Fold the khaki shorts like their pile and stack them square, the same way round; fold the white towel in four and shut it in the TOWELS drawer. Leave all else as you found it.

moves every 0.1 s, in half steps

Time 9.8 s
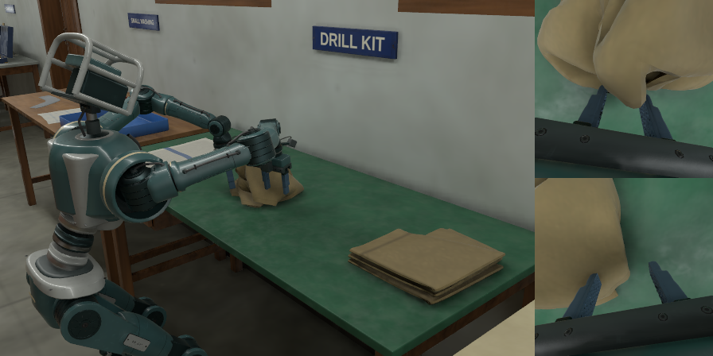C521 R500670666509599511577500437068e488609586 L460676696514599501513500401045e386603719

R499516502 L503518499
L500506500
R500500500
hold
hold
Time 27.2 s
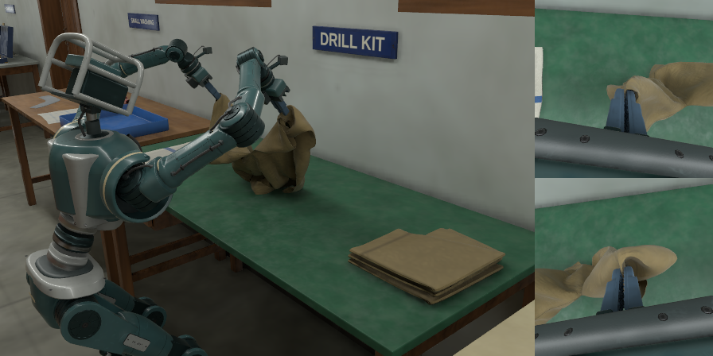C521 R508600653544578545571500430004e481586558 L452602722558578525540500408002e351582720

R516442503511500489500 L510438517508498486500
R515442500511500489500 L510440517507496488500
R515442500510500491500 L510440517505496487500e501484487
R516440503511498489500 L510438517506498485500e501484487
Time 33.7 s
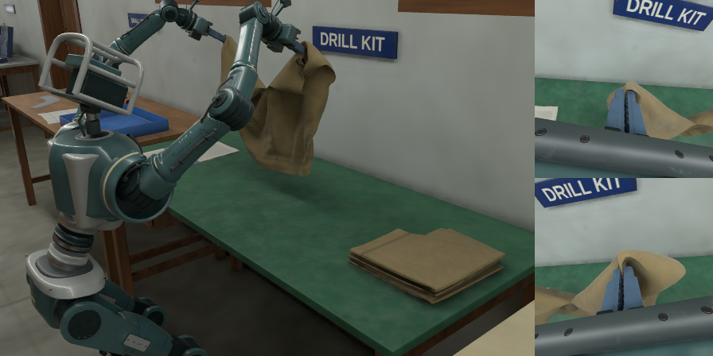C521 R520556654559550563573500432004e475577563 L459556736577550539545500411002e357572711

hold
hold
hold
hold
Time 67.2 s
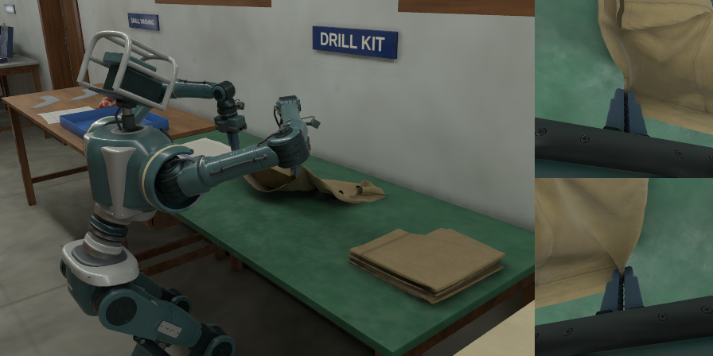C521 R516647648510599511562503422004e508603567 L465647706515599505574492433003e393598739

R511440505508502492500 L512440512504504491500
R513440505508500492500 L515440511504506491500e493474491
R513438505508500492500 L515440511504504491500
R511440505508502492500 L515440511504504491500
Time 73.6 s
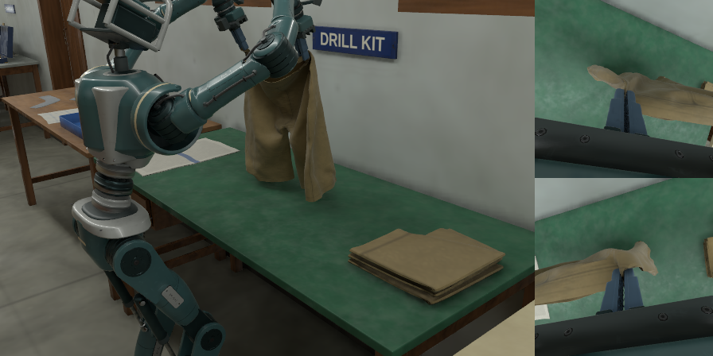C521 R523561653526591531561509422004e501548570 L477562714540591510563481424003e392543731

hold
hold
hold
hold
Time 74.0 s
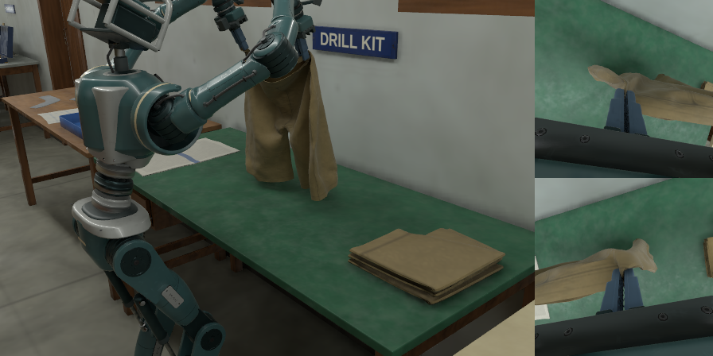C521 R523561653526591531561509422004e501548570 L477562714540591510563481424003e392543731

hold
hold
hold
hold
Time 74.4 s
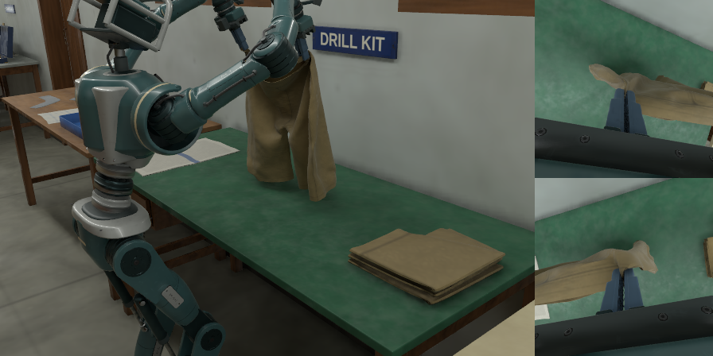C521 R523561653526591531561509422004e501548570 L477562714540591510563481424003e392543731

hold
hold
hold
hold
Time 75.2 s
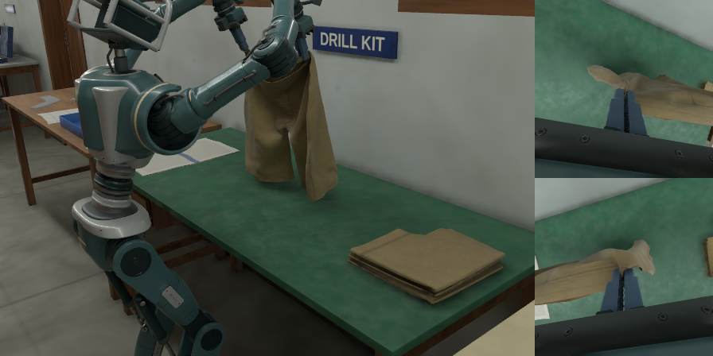C521 R523561653526591531561509422004e501548570 L477562714540591510563481424003e392543731

hold
hold
hold
hold
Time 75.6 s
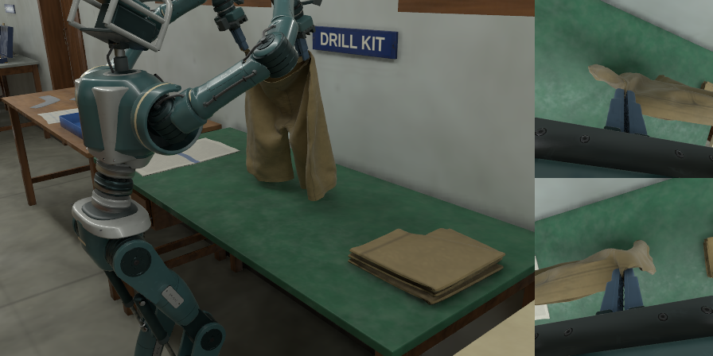C521 R523561653526591531561509422004e501548570 L477562714540591510563481424003e392543731

hold
hold
hold
hold
R506498502503498499500 L496498490498498499500
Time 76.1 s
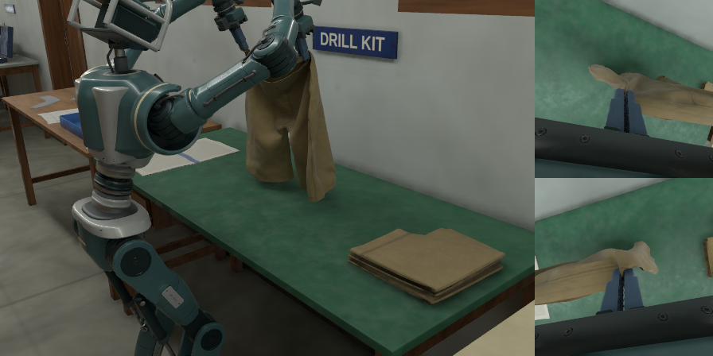C521 R523561653526591531561509422004e501548570 L477562714540591510563481424003e392543731

R512498507503496497500 L492498479496496498500
R518498510504494495500 L489496465493492495500
R522498516504492495500 L485496454492490494500
R525496517507490494500 L482496451491490496500
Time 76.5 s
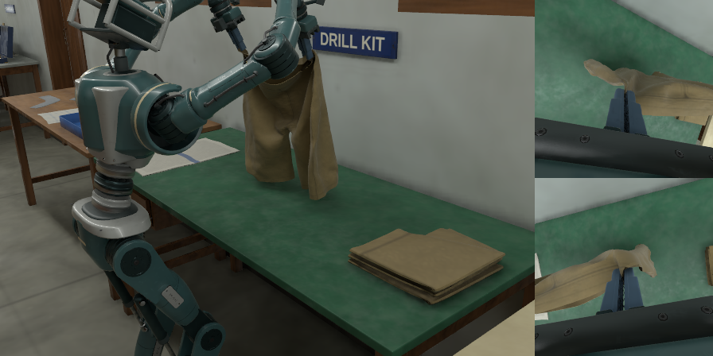C521 R527561655527590535565510425004e502549571 L475561707542590508566476429003e391542730

R525496517507490494500 L484496452491490496500
R524496515507492494500 L484498450492488494500
R523496516505490493500 L484498450492488494500
R523496516507490494500 L484498452491490496500
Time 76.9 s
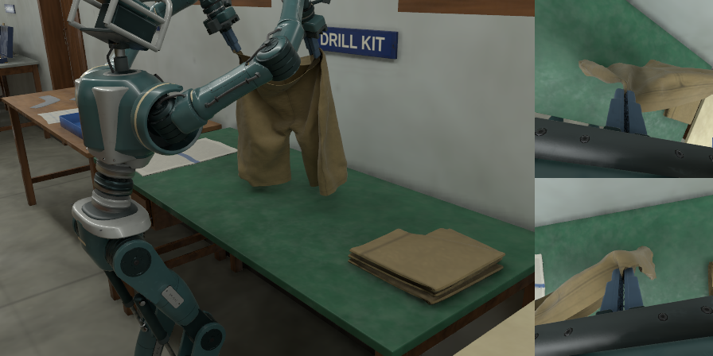C521 R532561658528587540570510429004e503550573 L472561697544589506570470436003e390540729

R525498517507490494500 L484496450489490495500
R525498517507492494500 L484496450489490495500e491484490
R523496516505492493500 L484498452491490496500
R524494515505490493500 L484498452492490494500
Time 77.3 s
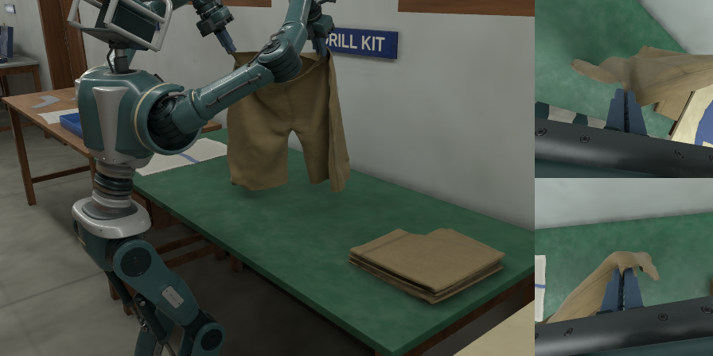C521 R537560662528584546575510435004e504552574 L469560686547588503574462444003e388537727

R524496515506490496500 L485498452492490494500
R522498514506492496500 L491498450491490496500
R518498510505494493500 L497498451492492499500
R513500505503498493500 L504498450492494499500
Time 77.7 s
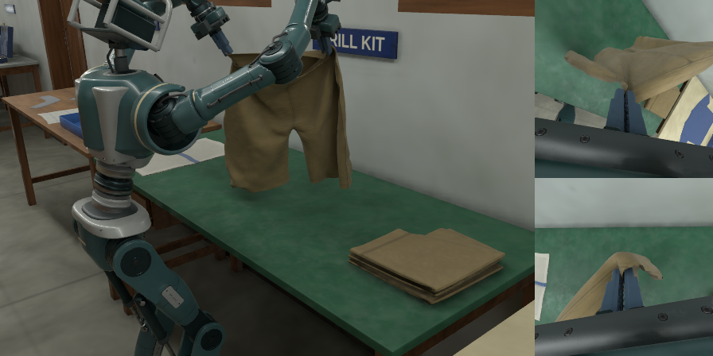C521 R541559665527581551581510442004e505553576 L467560675551586501576455453003e390534724

R510500502503500493500 L509498449492496499500
R508500501503498493500 L511500448493496501500
R507500503502498494500 L513500449493496501500
R506500502504498495500 L513498449492496499500e519486471
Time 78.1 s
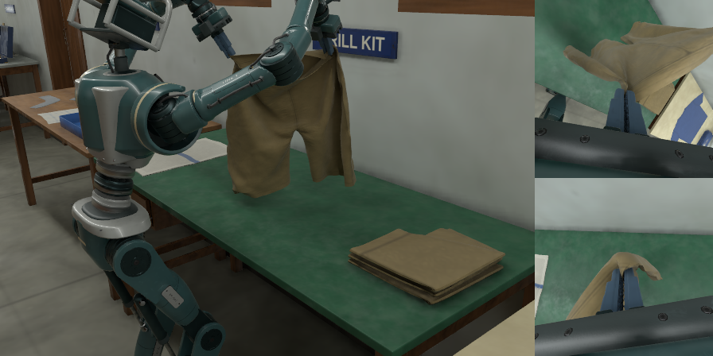C521 R543560666529579553582508444004e505554576 L470560663551586498578453459003e395532718

R505498504504498495500 L514498452492496499500e517486470
R506498502502498494500 L515500450492496499500e520488469
R506498502502498494500 L516500448492498499500
R504500502502498494500 L516498448492498499500
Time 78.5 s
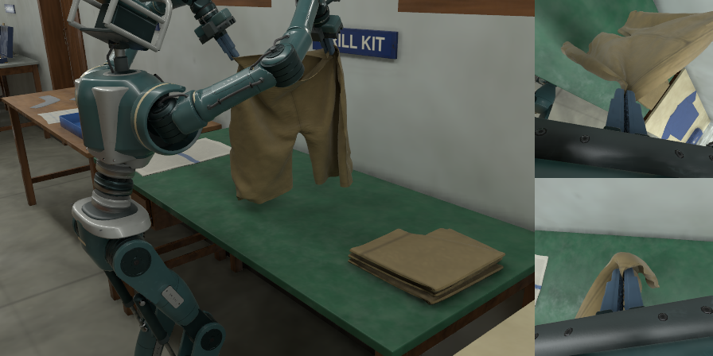C521 R544560667530577556584506446004e506555575 L474560653552585495579449464003e399529712

R503500503505498493500 L513498449492496499500
R505500504505496493500 L513500449492496499500
R505500504502496494500 L513500449492496499500
R505500504502498494500 L514498447492496499500
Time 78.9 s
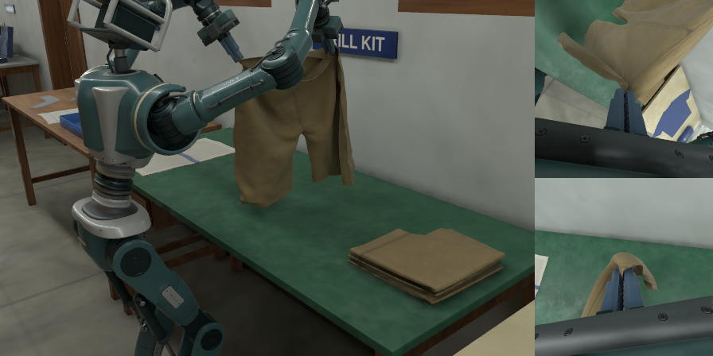C521 R544560668531575558586504449004e506556574 L477560642554584492579447471003e404528704

R507500505504500495500 L514498447492498499500
R507498503504500495500 L512498446492498499500
R509500504503498493500 L510500446492498499500e514494462
R508500506503498493500 L509500443492498499500e513494460
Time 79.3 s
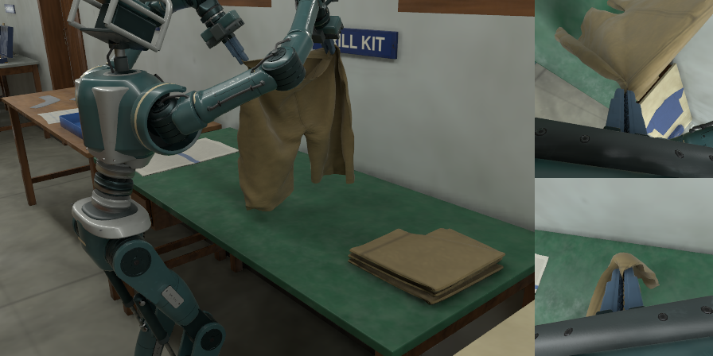C521 R544559668532573560588502452004e506557573 L481560632556583491580444477003e408527697

R510502507505500493500 L507502442491500501500e515498465
R508512512505500493500 L499510456491502501500
R503522519503500493500 L488520473492502503500
R498534525 L478530491493504506500
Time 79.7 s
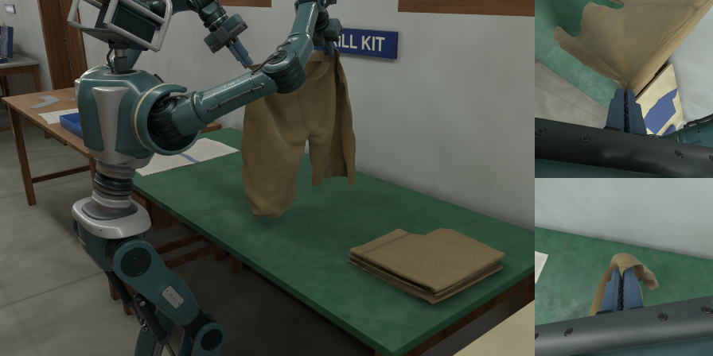C521 R543562669532572562589500455004e507558572 L484562626557581490580442483003e410526692

R496542529502502494500 L471538501495506507500
R496546531502502494500e505510504 L470544505497506507500
R496546531502502494500e504508506 L469544506497504507500
R496542531502500494500e506512511 L466542507496504509500
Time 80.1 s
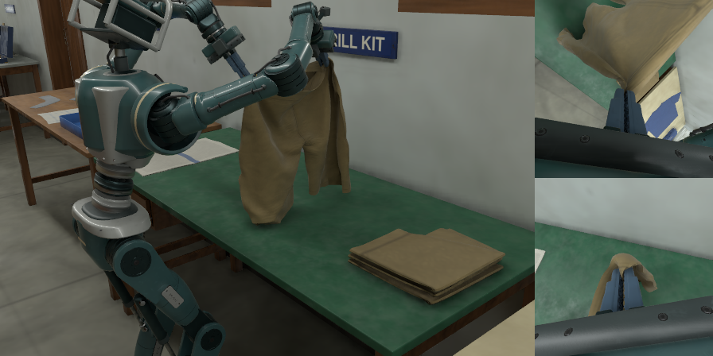C521 R540570674532572562590497457004e508560572 L481571630556583490581444485003e409527697

R492542534502500494500e505510513 L466540509497506512500
R491540535500502496500 L465540511497506512500
R491540535500502496500 L464538513499506513500
R491538537502500496500 L463538515499506513500
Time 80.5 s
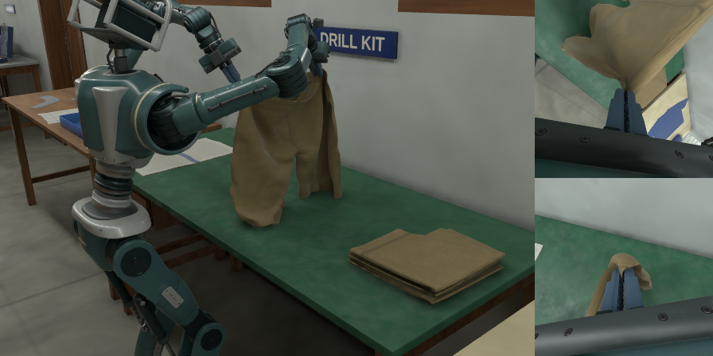C521 R535579680531573561591495460004e508562575 L476579636551586491584448486003e408529702

R491538535502500496500 L465538516499506513500
R491538535500500496500 L466538514499506513500
R491538535500502496500 L465538516498506514500
R491538535501502498500 L465540516500504515500e496510520
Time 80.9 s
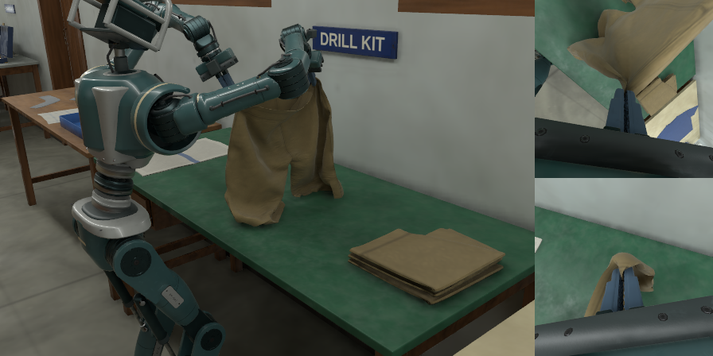C521 R531587686529574561593494463004e509564580 L472587642545589493588454486003e407532708

R491538537502500496500 L467540516501504513500e494508519
R491538535500500496500 L467538516499506513500
R491536535500500496500 L465538516498506514500
R491538535 L467538516498504514500
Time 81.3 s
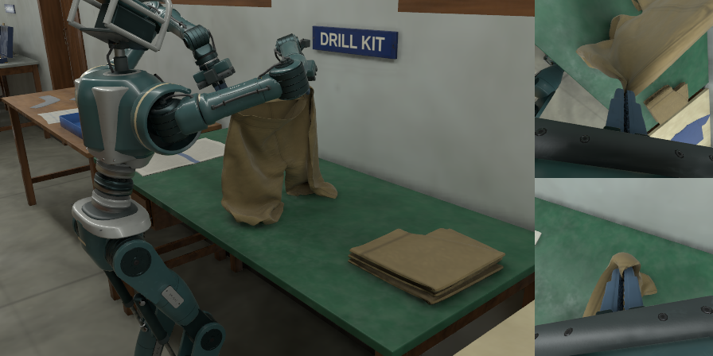C521 R527595692528575560594493466004e510566585 L468595647540591494590459486003e406534712

R491538535502502496500 L467538516499504513500
R491536535500500496500 L466540518499504513500
R491536535499500497500 L466540518499504513500
R491538535499500497500 L466538518500504515500
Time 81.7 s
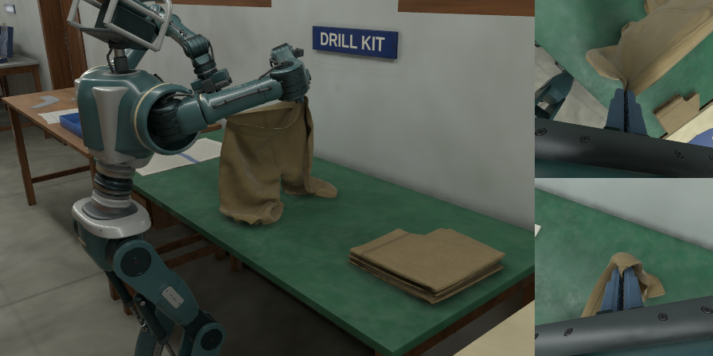C521 R522604699526577559595492469004e510568592 L462604654534594496593466486003e405537717

R492538534 L466538518500504515500
R492536534502502496500 L468540519498504514500
R491534535500500496500 L468540519499504513500e495514517
R491536535500500496500 L468540519499502513500
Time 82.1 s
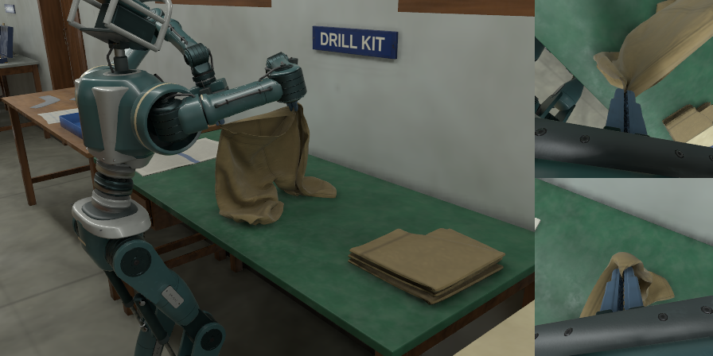C521 R517612705524578557596491472004e509571599 L458612660527596498595473486003e404539721

R492536534502500496500 L468538519498502514500
R492536534502500496500 L468540519500502515500
R492536534500500496500 L467540521501504513500
R492536534 L467540521497504512500
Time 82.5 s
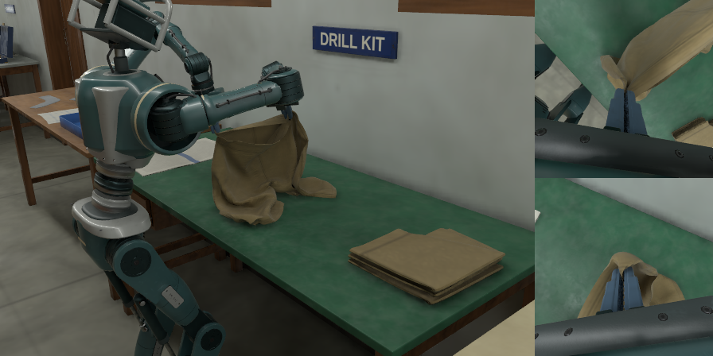C521 R513620711523579556596490475004e508574606 L453620666520598501597480487003e403542724

R492536534502502496500e489512537 L467540521497504512500
R492536534503502497500e489510532 L468540519498504510500
R492536534503502497500 L468542519498504510500
R492536534503502497500 L469542522497502512500
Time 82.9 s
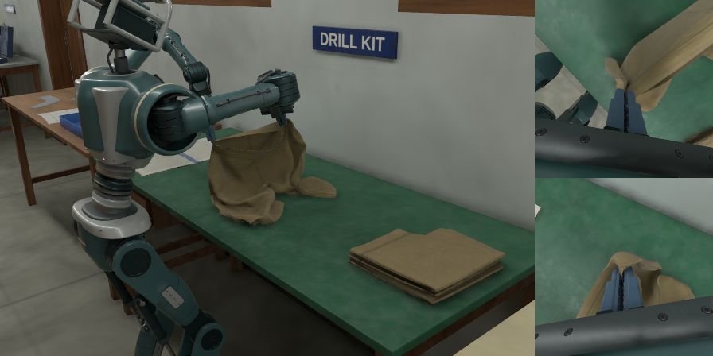C521 R508628717522580556597490477004e505577612 L448628672516599501598484486003e401547729

R492536534503502497500 L469540522
R492536534503502497500 L469540522496504509500e488516519
R490536533503500497500 L467540521498504510500e490518518
R492534534 L467542521498504510500e491524520
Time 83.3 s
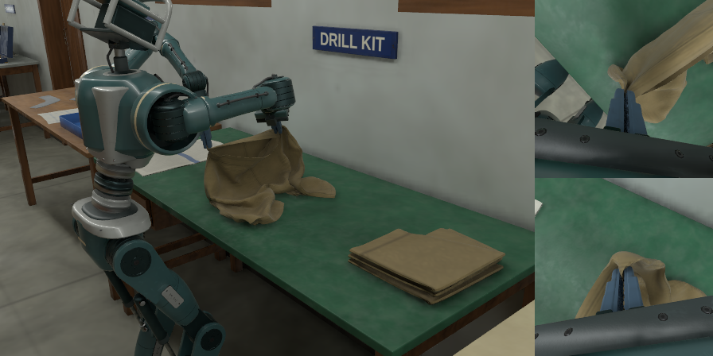C521 R503637724520579557597490479004e503581619 L444636678512599501598488487003e398550733

R492536534503502497500 L469542522497504512500
R492536534504502495500 L469540522497502512500
R493536532502502496500 L467542521498502510500
R490534533502500496500 L466542523498502510500
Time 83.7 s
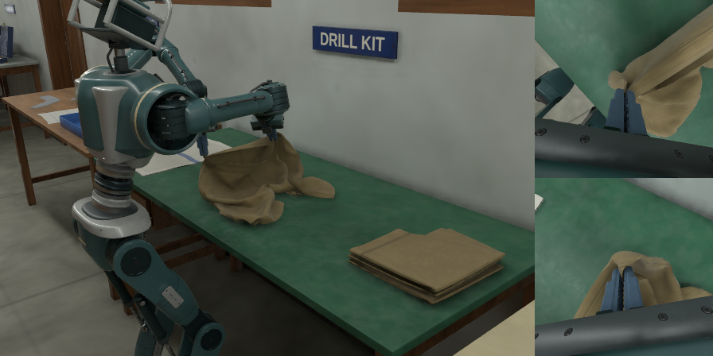C521 R499644729520579558598490480004e499586625 L440644684508600501599492487003e396555737

R490536533 L468542523498504510500
R493536532503502497500 L469540522498504510500
R494534530503502497500 L470538520498502510500
R500520522503502497500 L476526510497502507500
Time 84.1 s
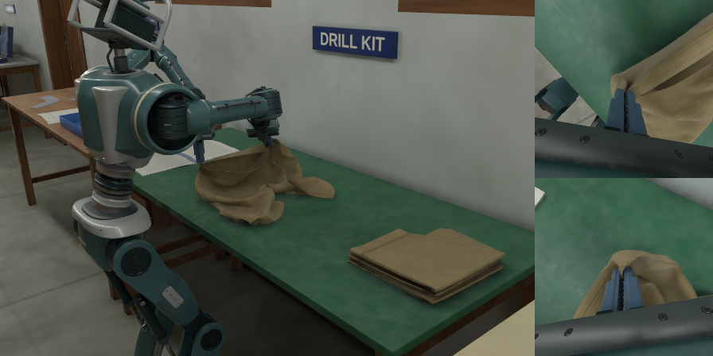C521 R494653736519579558598490482004e494592632 L435653690504600501599496486003e393560740

hold
hold
L490502493
hold
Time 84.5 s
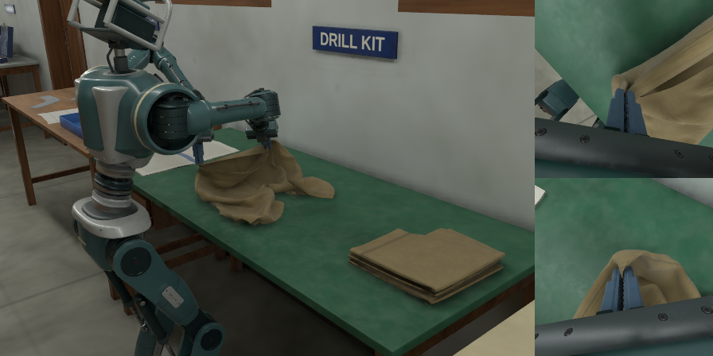C521 R494654737518579558598490483004e493592632 L434654691503600501599497486003e393561741

hold
hold
R509504510 L486510498498502506500
R504512515 L481518503497502507500e494520508
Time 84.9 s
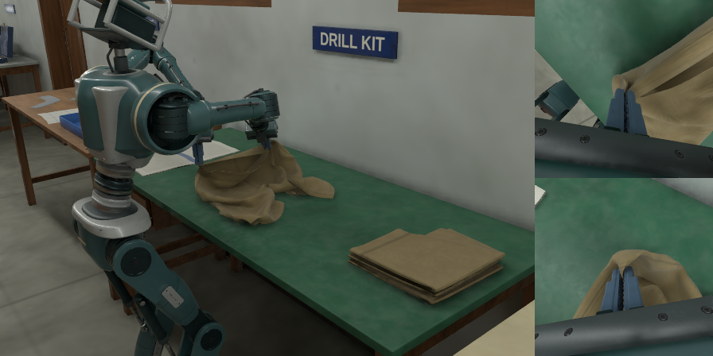C521 R493655738518579558598490483004e492593633 L434655692503600501599497486003e392561741

L484516502e494520508
hold
R514496504
hold
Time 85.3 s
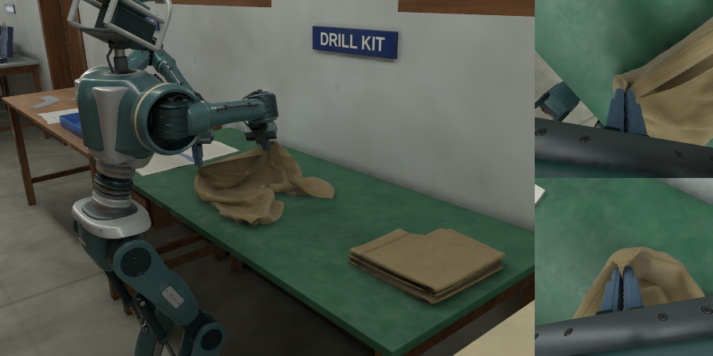C521 R493656738519579558598490483004e491594634 L433656692502600501599498486003e392563742

hold
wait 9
R509504508501502498500 L486508496e495514507
R505510513 L484516502e492526509
R503518519 L481524509496504505500e483536514
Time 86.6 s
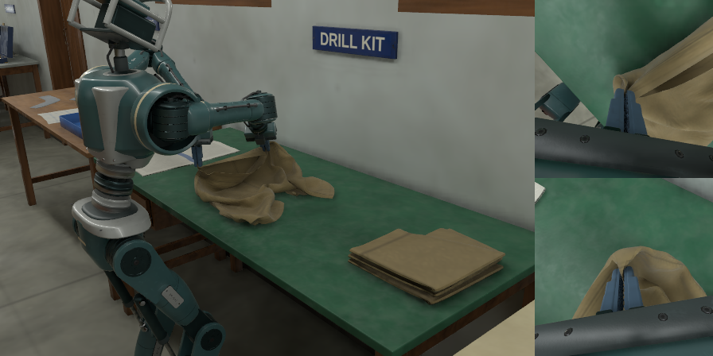C521 R492657739518580558598490483004e490595635 L433657693502600501599498486003e390566743

R502522520499504497500 L477528512495504507500e481536514
R500526522 L477530514e479540513
R498524521 L477532512497502507500e481544514
R501520518501504498500 L479526508e482534512
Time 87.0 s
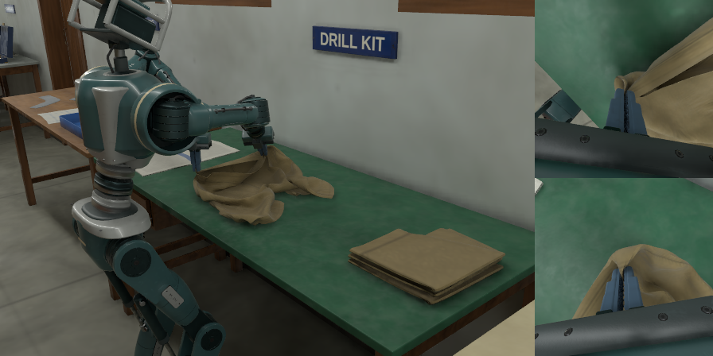C521 R490662742518580557598490483004e485599639 L430662697501600500599499486003e386574746

R505512513 L482520506498504506500
R508506508 L485512500
hold
L489504495
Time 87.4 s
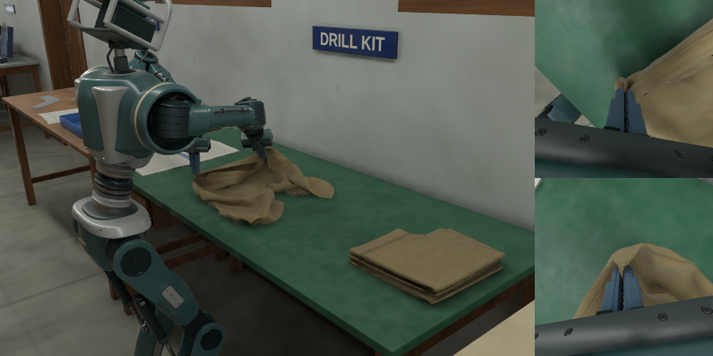C521 R489665744518581556598490483004e482601641 L429665699500600500599500485003e384576747

hold
hold
hold
B500501500
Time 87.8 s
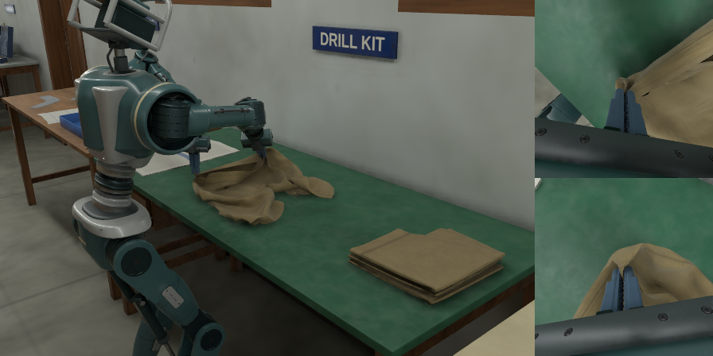C521 R489665744518581556598490483004e482601641 L429665699500600500599500485003e384576747

B500505500
B500510500
B500517500
B500522500
